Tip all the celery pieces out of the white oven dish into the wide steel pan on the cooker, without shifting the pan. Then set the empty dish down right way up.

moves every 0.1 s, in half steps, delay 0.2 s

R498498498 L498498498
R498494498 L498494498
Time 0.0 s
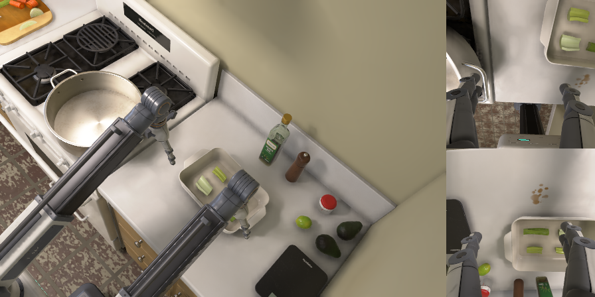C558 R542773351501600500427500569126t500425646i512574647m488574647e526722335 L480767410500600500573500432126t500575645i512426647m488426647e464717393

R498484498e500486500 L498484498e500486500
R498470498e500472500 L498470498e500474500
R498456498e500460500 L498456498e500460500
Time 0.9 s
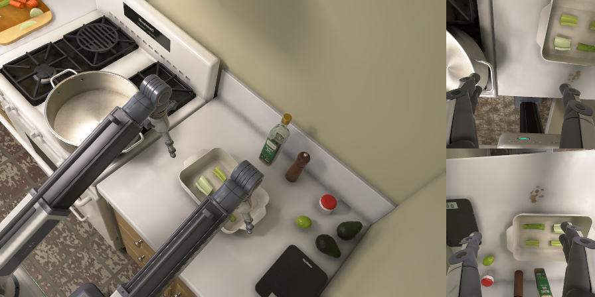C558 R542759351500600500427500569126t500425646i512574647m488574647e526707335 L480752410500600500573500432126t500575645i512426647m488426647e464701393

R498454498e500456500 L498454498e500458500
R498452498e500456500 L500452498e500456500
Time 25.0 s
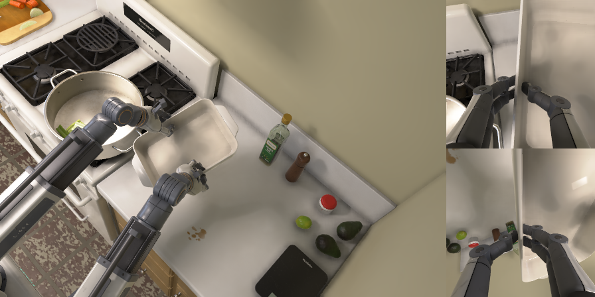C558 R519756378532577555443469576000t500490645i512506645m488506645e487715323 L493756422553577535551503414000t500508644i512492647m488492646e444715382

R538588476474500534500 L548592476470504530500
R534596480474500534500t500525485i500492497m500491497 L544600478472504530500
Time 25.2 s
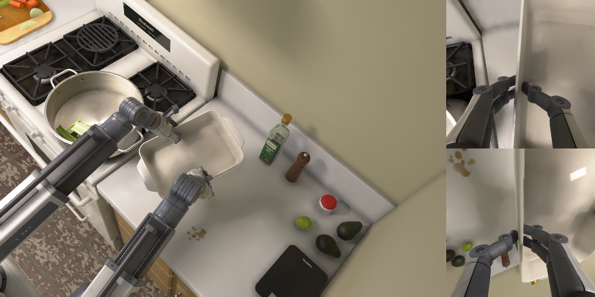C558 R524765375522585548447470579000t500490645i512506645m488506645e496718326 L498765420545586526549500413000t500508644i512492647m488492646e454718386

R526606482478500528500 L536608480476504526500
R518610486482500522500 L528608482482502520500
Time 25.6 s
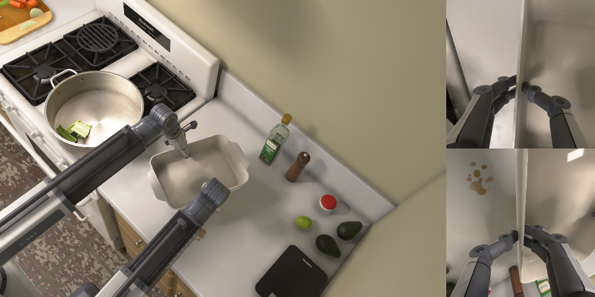C558 R530787372504594534453472583000t500490645i512507646m488506646e511731332 L505789417528596509548494413000t500508644i512492647m488492646e470732393

R496560496496500502500 L502554492498500502500
R494544496 L500534492t500484492i500521488m500516493
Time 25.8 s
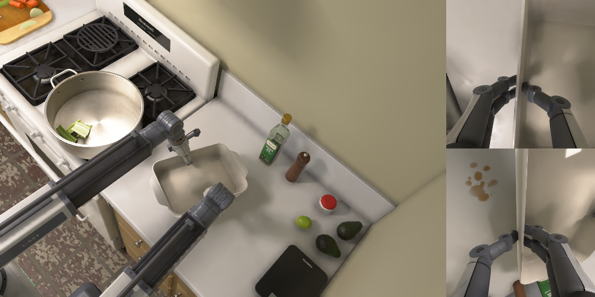C558 R531796372501595532454472584000t500490645i512507646m488506646e513739333 L506798417525597506548494413000t500508644i512492647m488492646e472740394

R494526498 L500520492
R494526498490500494500t500519489i500493497m500494497 L502514492t500488494i500516492m500512495
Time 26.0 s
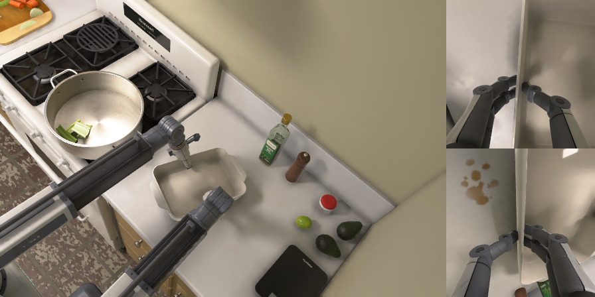C558 R531801372501595531454473584000t500490645i512507646m488506646e514743333 L506803417524597506548494413000t500508644i512492647m488492646e472744395

R496518500t500507497i500498499m500498499 L502506494t500496498i500506498m500504498
Rt500499500i500501500m500501500 Lt500501500i500499500m500499500
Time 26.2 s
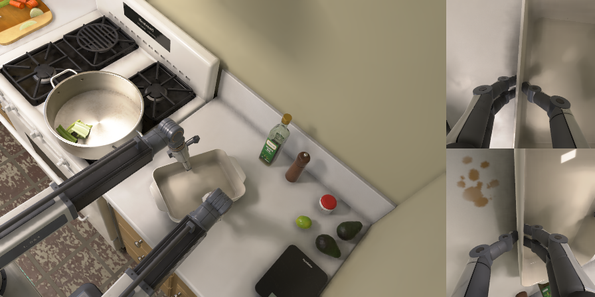C558 R531804372502596529454475585000t500490645i512507646m488506646e513745334 L506806416524597506548494413000t500508645i512492646m488492647e472746394

R496498498t500499500i500503500m500502500 Lt500502500i500498500m500499500
Rt500498499i500504500m500504500 Lt500504500i500498499m500498499
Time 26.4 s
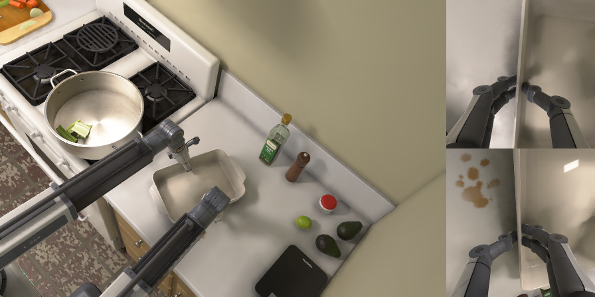C558 R531805372504596528453477585002t500487645i512507646m488506646e512746335 L506806416525597506548493413002t500509645i512490647m488490647e472747394

Rt500498499i500505500m500505500 L500496496t500505500i500498499m500498499
Rt500489500i500513501m500514501 Lt500513501i500489499m500489499
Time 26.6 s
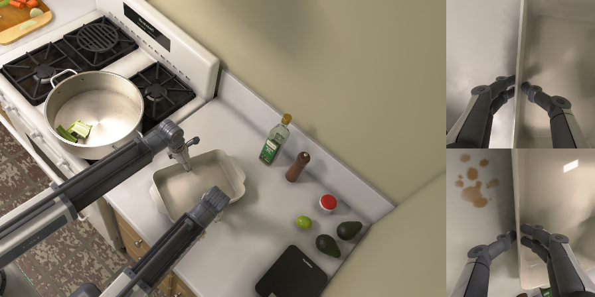C558 R531805372504596528453477585006t500486646i512509646m488508645e512746335 L506806416525597506548493413006t500510645i512487648m488487648e472746394

Rt500487500i500512501m500513501 Li500487499m500487499
Rt500493501m500510501 Li500490499m500490499
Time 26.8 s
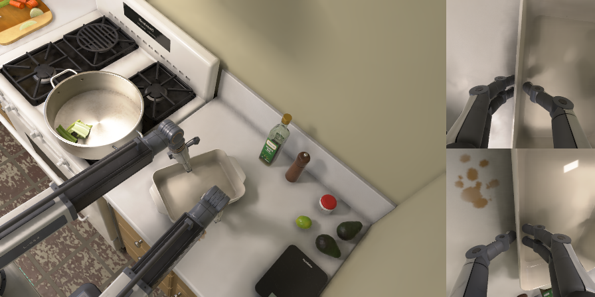C558 R530805372504596527453477585014t500482645i512513646m488513646e512746336 L506806416525597506548493413013t500515645i512485647m488485647e473746394

R500500496t500499500i500505500 L498498500t500504500i500497500m500497500
R500502496m500502500 L498500502
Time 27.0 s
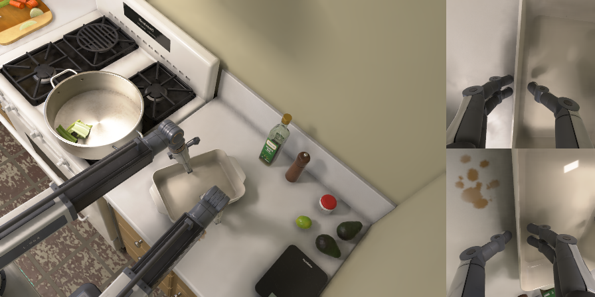C558 R530805372503596527453477585029t500475645i512521647m488521647e512746336 L506806416525597506548493413029t500522646i512476646m488476646e473747394

hold
Rm500501500
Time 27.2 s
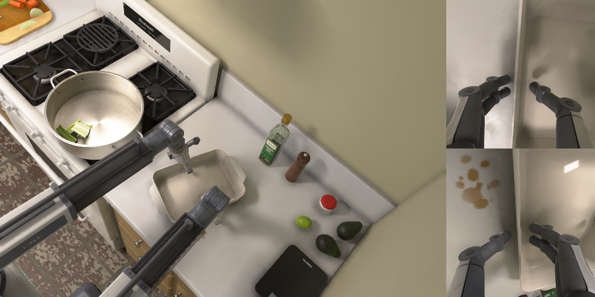C558 R530806372503596527453478585030t500476646i512523647m488522647e512746335 L506806416525597506548493413031t500524645i512476646m488476646e473747394

hold
hold
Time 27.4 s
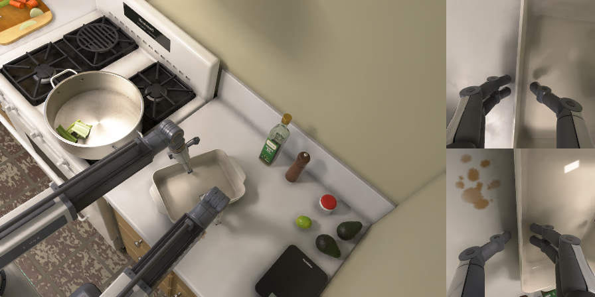C558 R531806372503596527453478586030t500476645i512523647m488523647e512746335 L506806416525597506548493413030t500524645i512477646m488477647e473747394

R500482496t500493500i500507500m500507500 L496482498t500507500i500493500m500493500
R498466494t500485500i500515500m500515500 L494466498t500516500i500485500m500485500
R498446492t500478500i500522500m500522500 L492446498t500522500i500478500m500478500
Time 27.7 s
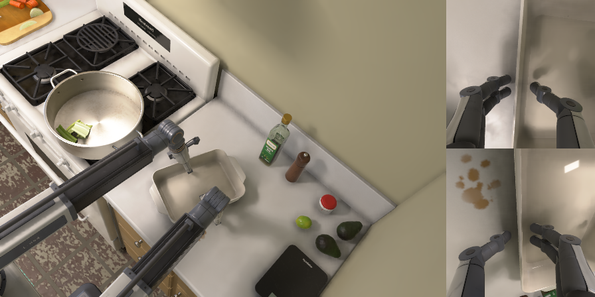C558 R531805372503596527453478586033t500475645i512525647m488524647e512746335 L506805416525597506548493413033t500526645i512475647m488475647e472746394

R498434490t500482500i500518500m500519500 L492434496t500518500i500482500m500482500
R498420488 L490418496
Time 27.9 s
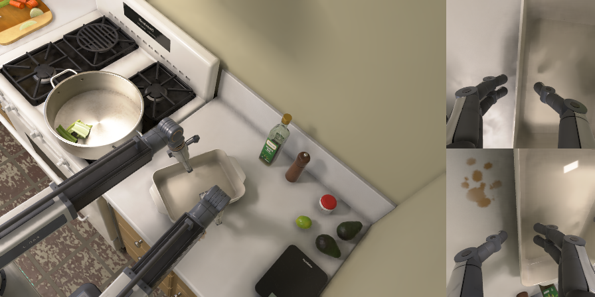C558 R530800371503596527453478585057t500462646i512536647m488536647e512742335 L505801416525597506548493413057t500538646i512464647m488464647e472742394

R498412488 L488412496
R498414488 L488414496
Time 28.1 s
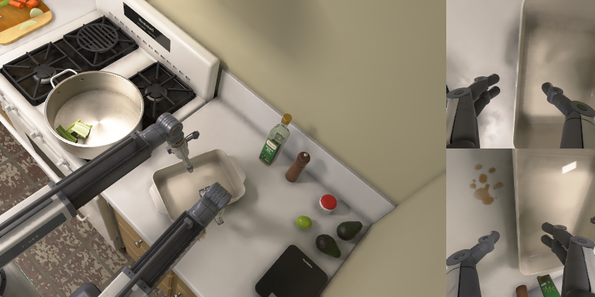C558 R530792370504596527453478585076t500453646i512545647m488546647e512735334 L504793416525597506548493413076t500547646i512454647m488454647e471735394

R498428490 L490428496
R498456492 L494456498
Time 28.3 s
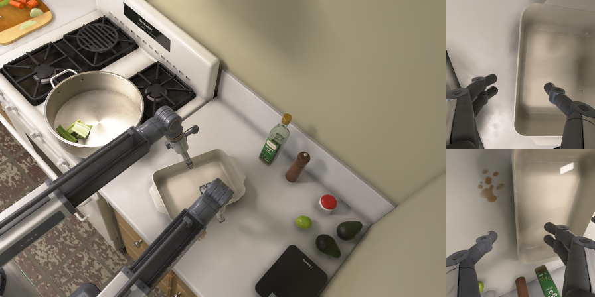C558 R530783369504596527453478585078t500452646i512547647m488547647e512728333 L503784416525597506548493413078t500548646i512453647m488453647e470728394

R498482496 L498482498
hold
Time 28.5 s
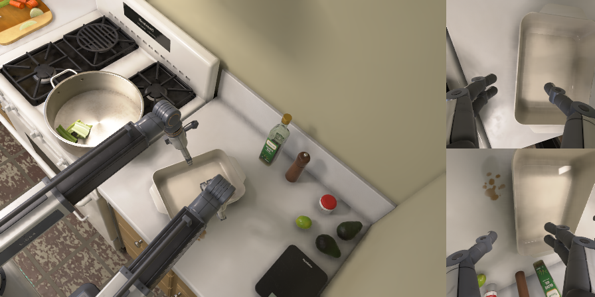C558 R530778368504596527453478586079t500452646i512547647m488548647e512724332 L502779415525597506548494413078t500548646i512453647m488453647e469724394

hold
hold
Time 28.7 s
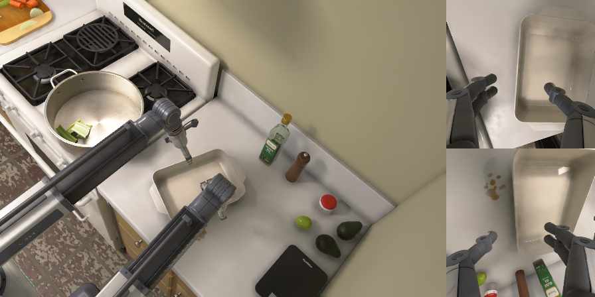C558 R530778368503596527453478586079t500452646i512547647m488548647e512723332 L503779415525597506548493413078t500548646i512453647m488453647e470723394

hold
R498496500
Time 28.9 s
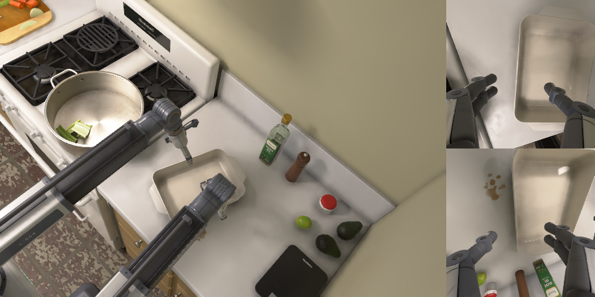C558 R530778368503596527453478586079t500452646i512547647m488548647e512723332 L503779415525597506548493413078t500548646i512453647m488453647e470723394

hold
R498496500
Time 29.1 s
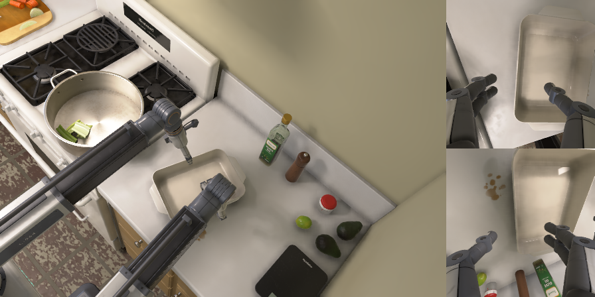C558 R530778368503596527453478586079t500452646i512547647m488548647e512723332 L503779415525597506548493413078t500548646i512453647m488453647e470723394

hold
hold
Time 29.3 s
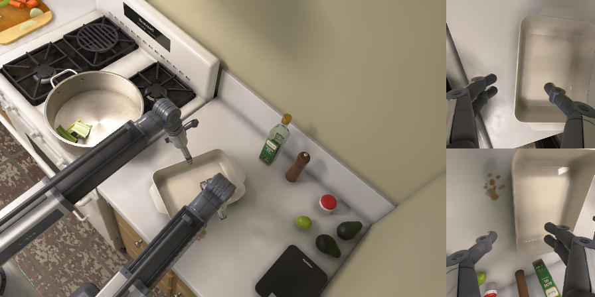C558 R530778368503596527453478586079t500452646i512547647m488548647e512723332 L503779415525597506548493413078t500548646i512453647m488453647e470723394

done
